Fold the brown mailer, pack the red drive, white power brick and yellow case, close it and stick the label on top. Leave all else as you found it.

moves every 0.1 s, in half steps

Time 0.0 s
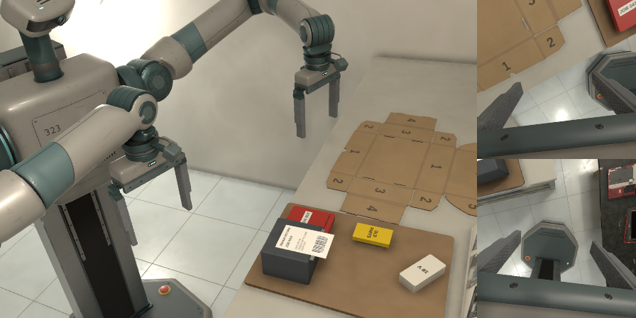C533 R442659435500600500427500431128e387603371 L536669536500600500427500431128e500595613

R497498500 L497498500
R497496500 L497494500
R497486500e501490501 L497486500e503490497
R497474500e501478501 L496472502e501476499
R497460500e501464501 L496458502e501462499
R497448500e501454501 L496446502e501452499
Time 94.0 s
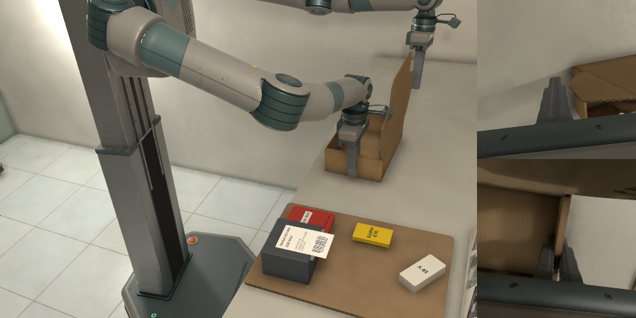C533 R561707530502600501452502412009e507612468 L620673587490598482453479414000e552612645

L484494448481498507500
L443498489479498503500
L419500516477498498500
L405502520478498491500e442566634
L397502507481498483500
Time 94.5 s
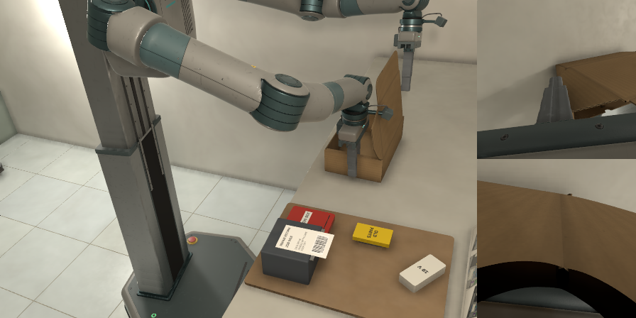C533 R561707530502600501452502412009e507612468 L608673586492594468454468417000e548619655

L398502482486498477500
L410498457490496475500
L434492436494496473500
L460488422496496475500
L485486414497496476500
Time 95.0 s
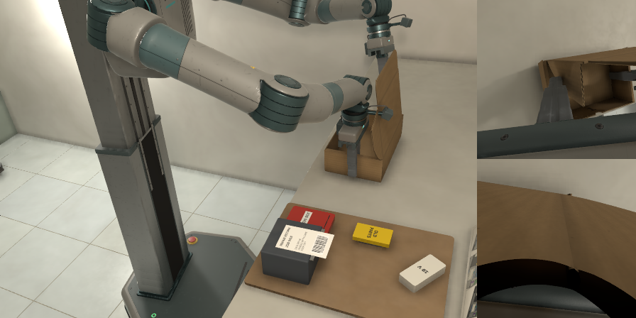C533 R561707530503600502453503412009e507612467 L595672577511592463451472417000e538628669

L505486413499498477500
L510490429501498484500
L510494453
L487500491501500501500
L459504525503502508500
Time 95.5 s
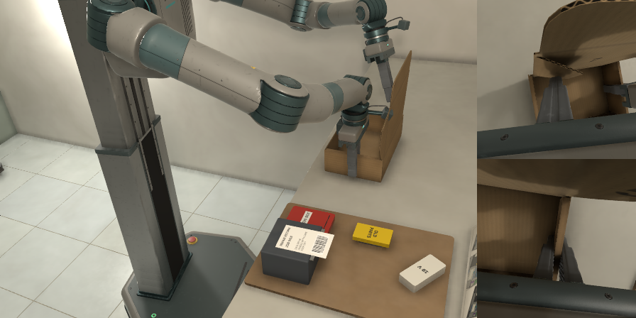C533 R561707530502600502453503412009e507612467 L594671567518591464451476416000e540630662

L445506561511502515500
R496518499500502503514 L445506585517502517500
R496504499 L447526565528502520500
R497482497 L446558524537502519500
R499440499501500499500 L447590485541502518500
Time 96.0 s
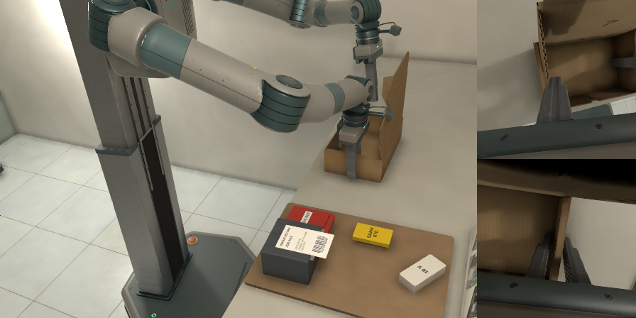C533 R561707530501600502452502412023e507613468 L584678578507597478452484414000e539629667

R497410497 L453614469539500513500
R496392499 L464636468535500509500
R497384497 L474652472527500506500
R492394479508500497500 L485636481519500503500e489542434
R484408451518500492500 L492604491
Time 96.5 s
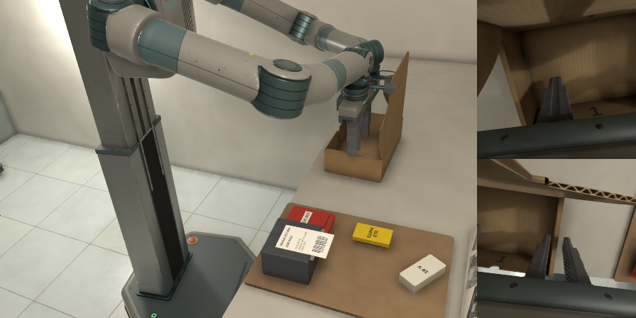C533 R560686528503600504452505412023e507601462 L578705573500600499453499412000e539638650

R486422399521500489500 L497562497
R493434354519500490500
R500452368
R502476416
hold
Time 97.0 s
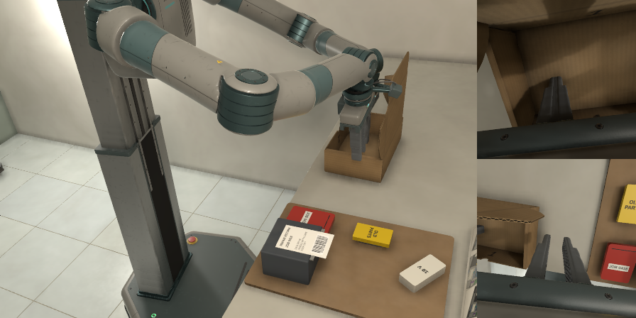C533 R559675506508599514453516413023e492596441 L578709573501600501453501412000e538639648

R502498491
hold
hold
hold
hold
R499500499
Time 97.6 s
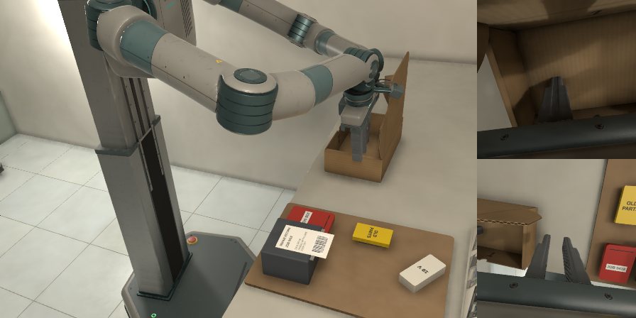C533 R559675506508599514453516413023e491595440 L578709573501600501452501412000e538639648

R497500497
hold
hold
hold
R556492467501498499477
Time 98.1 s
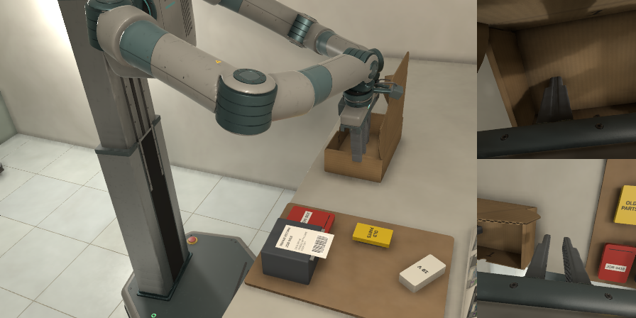C533 R559675505508599514453516413023e491595440 L578709573501600501452501412000e538639648

R606484444504498498500
R625484465511498494500
R601490510515498492500e536506543
R546496544519500488500
R498498557520500486500
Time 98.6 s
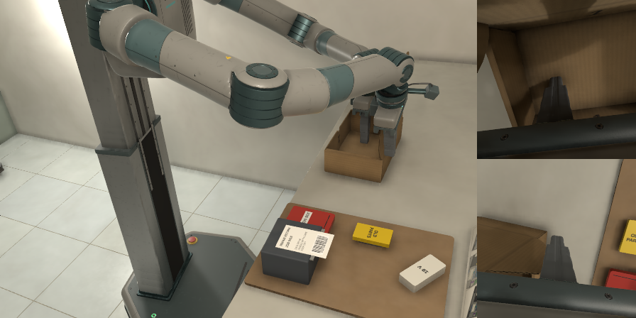C533 R577673504512597523455526415000e497596446 L578709573501600501452501412000e538639648

R455500556517502483500
R434500556513502479500
R430504569504502477500
R437506580496504475500
R458504592489504477500
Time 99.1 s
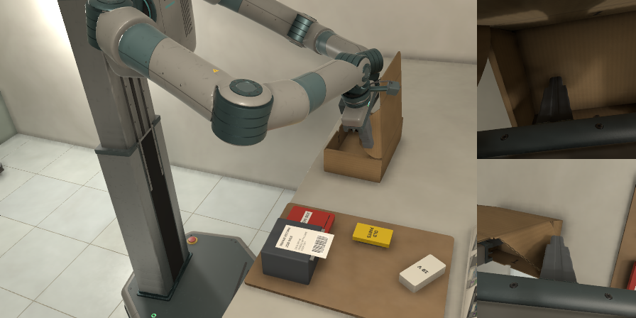C533 R566674516527593525458535416000e489600439 L578709573501600500452501412000e538639648

R486500594483504477500
R519492587480504480500
R542488573478504483500
R563484556478504486500
R572484543481504488500
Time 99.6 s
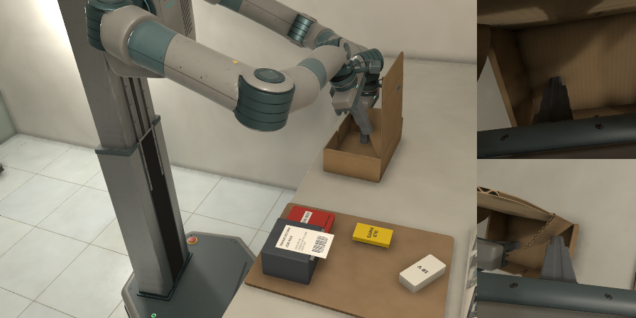C533 R571673531539591511459528413000e499601450 L578709573501600501452501412000e538639648

R558488528487502491500
R535494518494502495500
R491500513500500503500
R451504513505500510500
R415504502505498518500
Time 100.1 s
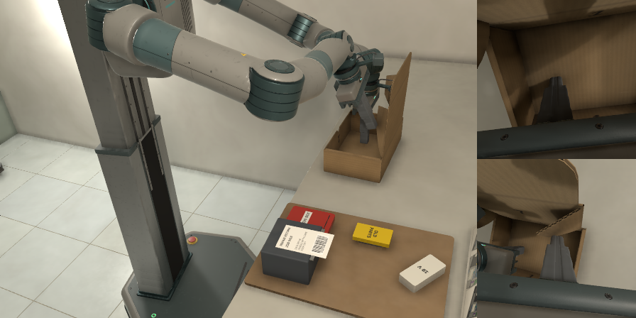C533 R572672535539592508458526413000e504600457 L578709573501600500453501412000e538639648

R396504482504498525515 L499510499
R390506443499500534500 L497486500
R390508407494502537540 L497454503
R397510387491516537500e454476437 L498406511
R404508385490532532521e451478438 L498368520
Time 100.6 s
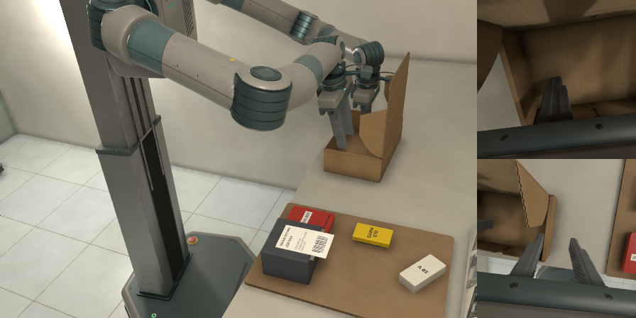C533 R552674521518598506450514414060e497597446 L578700573501600500453500412000e539637649

R417510394493558523500 L501360535497502500500
R432512402494578516514 L509372553496508499500
R444514410494592510500 L524396581494516500500
R450514412492598506515 L539418604493524499500
R450514415492600503500 L552432616490530499500
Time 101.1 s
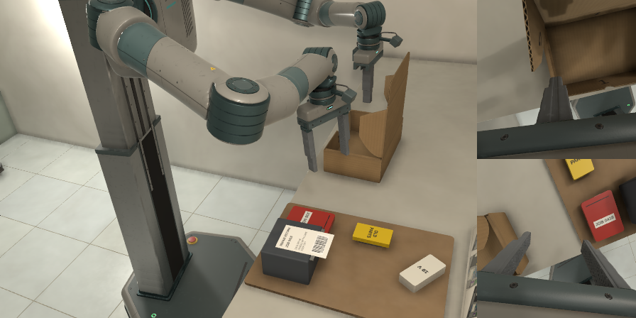C533 R538677502509599495411505455093e487597436 L583678587502600496445498417000e542626662

R448514417492602503514 L563432615487534496500
R447514418493602505500 L576426608487538496500
R450516418493600505515 L580422593488536495500
R453528426495590503500 L563440562491526495500
R460546437493576502505e463524481 L533466532
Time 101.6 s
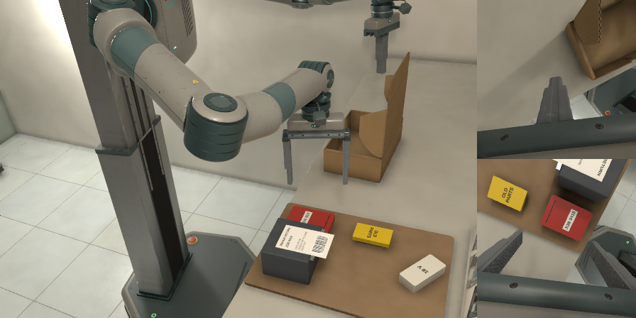C533 R529681486499599488402502522128e477601429 L597664606502599487427492432000e541615677

R469570454494556500500e473534492 L512486511499506499500
R478584470497538500500e483540501
R488568484 L499498501
R494540492
R497514497
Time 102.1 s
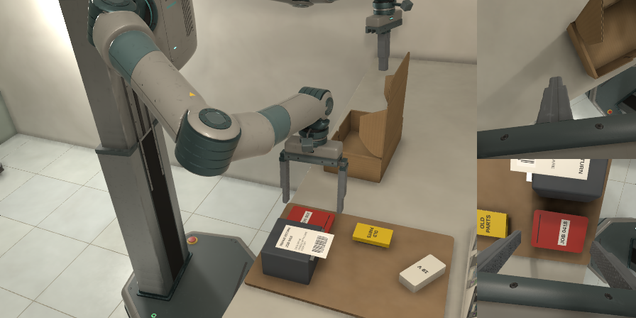C533 R525694481496599486409502542127e472607428 L598664606502599487426492433000e541614678

hold
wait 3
R497498500
R496498502
hold
hold
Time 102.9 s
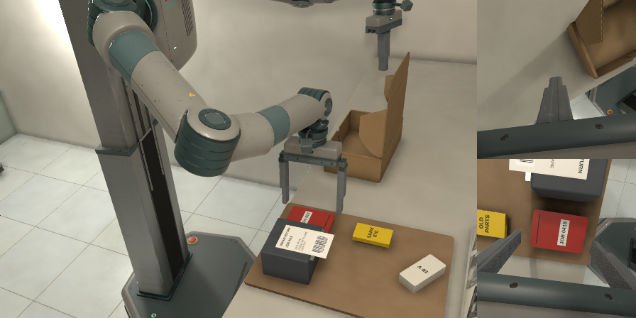C533 R525694481496599486409502542127e472607428 L598664606502599487426492433000e541614678

R499498501
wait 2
R500522503
R500546506
R499558504
R499552501
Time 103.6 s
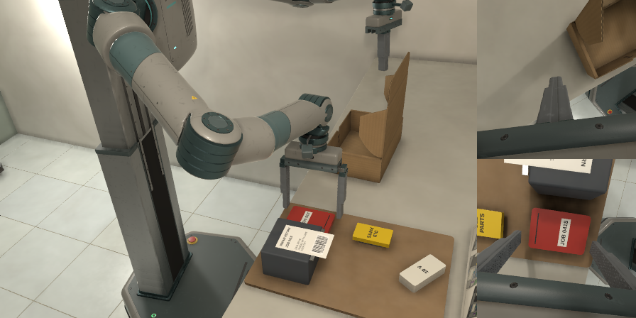C533 R525699481496599486409502542127e473610430 L598664606502599487426492433000e541614678

R499534501
R499518501
hold
hold
hold
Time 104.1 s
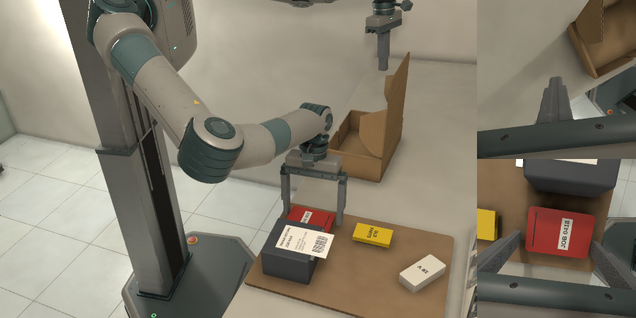C533 R525704482496599486409502542127e473613431 L598664606502599487426492433000e541614678

R497500500500500500476
hold
hold
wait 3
R499488499
R499468499
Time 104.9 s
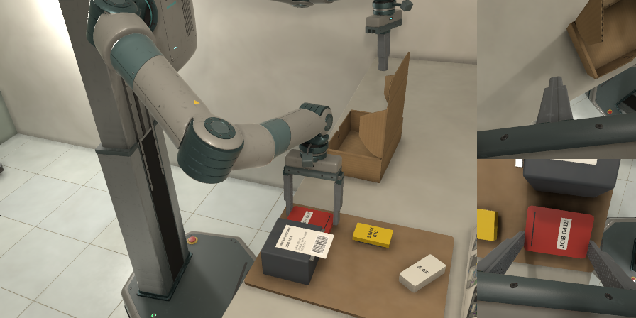C533 R525703482496599486409502542111e473613431 L598664606502599487426492433000e541614678

R500416500
R499364501
R499332504500496500500
R500330508499488501500e518410486
R507360525499470501500
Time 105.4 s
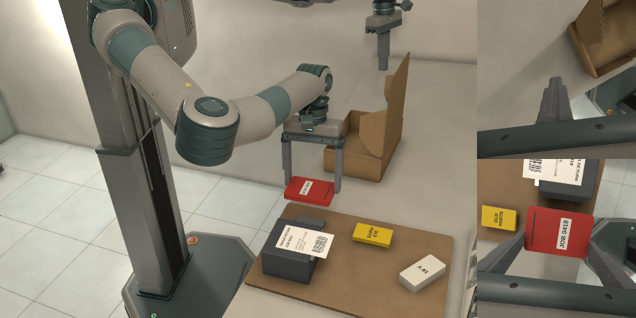C533 R526677482497599486408503539111e473601427 L598664606502599487426492433000e541614678

R515398546499448501500
R524440567499426501500
R529470582499410501500
R532488590500402500500
R534496594500398500500
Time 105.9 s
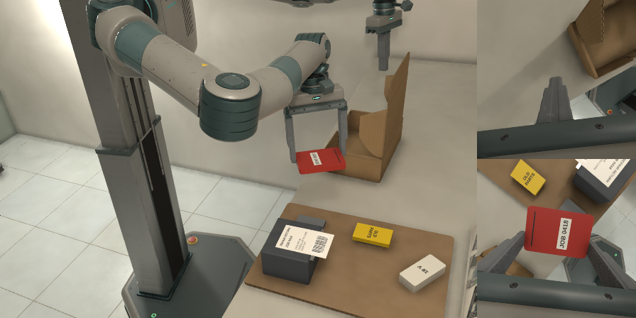C533 R532667497504599486401502484111e484593433 L598664606502599487426492433000e541614678

R534498594501398499500
R534498597501398499500
R538502598501402499500
R546506602500412500500e563494567
R559514609500428500500
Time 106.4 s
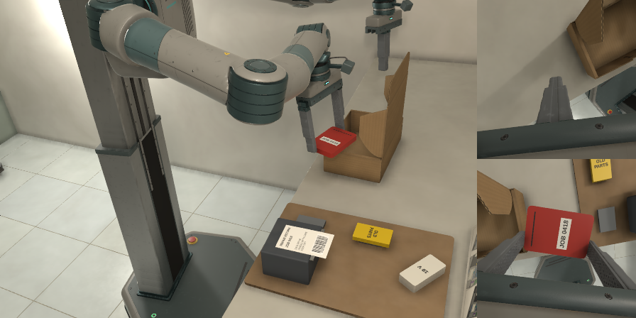C533 R541668517512599492434502425111e496593444 L598664606502599487426493433000e541614678

R572522615500444500500
R589534622501462499500
R602542629501478499500
R611548634500488497500
R617552636
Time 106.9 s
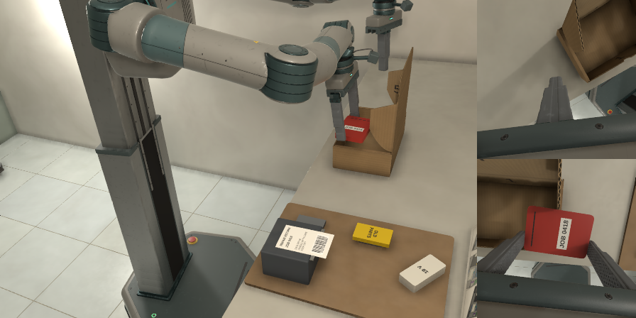C533 R561676542512599495452501412111e512596468 L598664607502599487426493433000e541614678

R620552636
R614550628
R579536592
R542518549
R514504515
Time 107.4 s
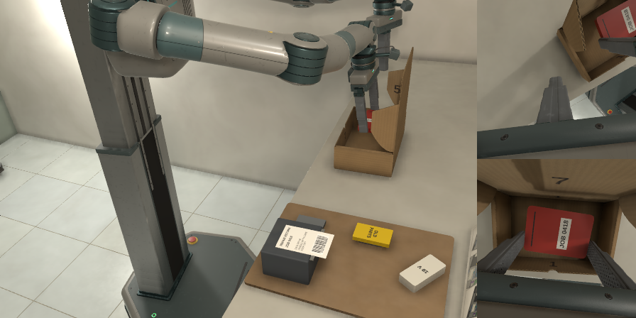C533 R579684562513599494453501412111e521602497 L598664607502599487426492433000e541614678

hold
hold
hold
R513500509500496500500
R528502520500492500500
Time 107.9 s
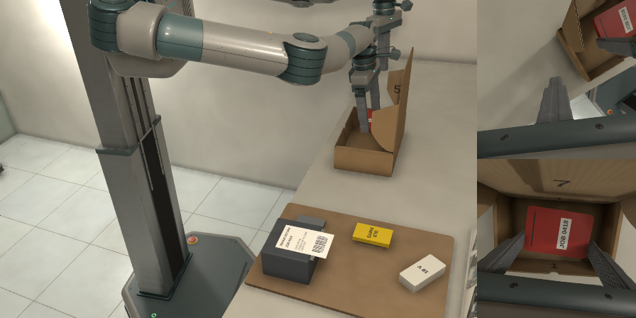C533 R580684563513599495454502411111e521602498 L598664607502599487426492433000e541614678

R540504525500488500500
R541508526501486499500
R529534518
R516564509
R504588501
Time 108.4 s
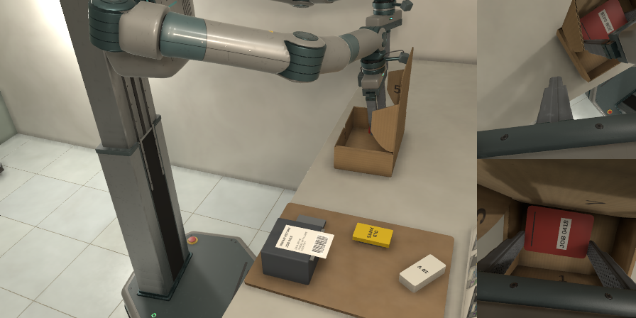C533 R587692567513599497460502409111e521605507 L598664607502599487426492433000e541614678

R499594499
R497582497
R496566499
R496542499
R496524499
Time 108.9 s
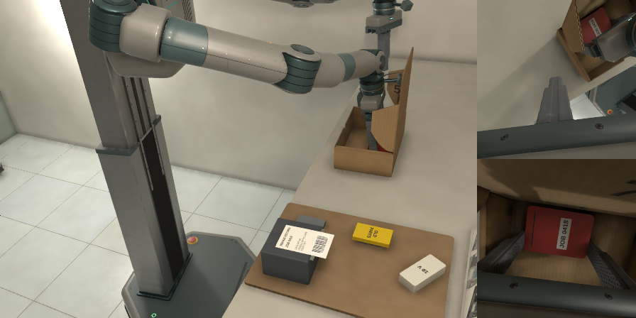C533 R587707567514599497460502409111e519614512 L598664607502599487426492433000e541614678

R499510499
R497504500500500500510
R496500499500500500509
hold
R497498497
hold
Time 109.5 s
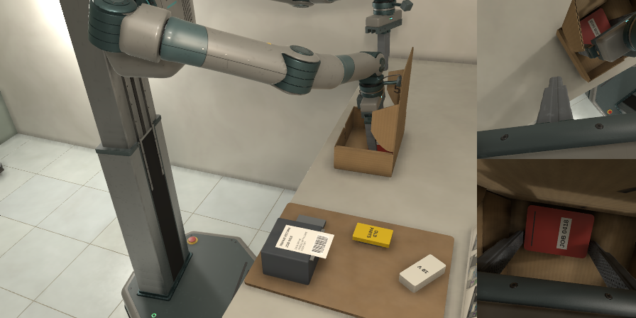C533 R587708567514599497460502409120e519615513 L598664607502599487426492433000e541614678

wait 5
R496496496
hold
hold
hold
hold
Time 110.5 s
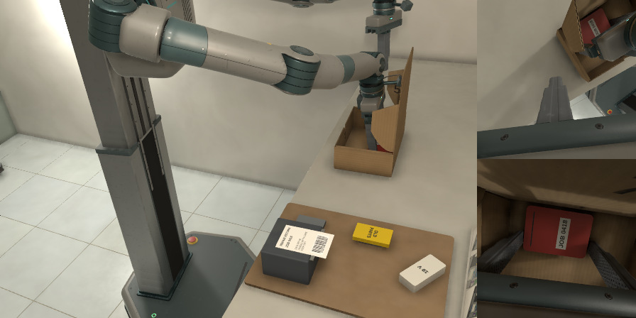C533 R587708567514599497460502409120e519615512 L598664607502599487426492433000e541614678

R496490499
R496476499
R497432500
R496388496
R486358482
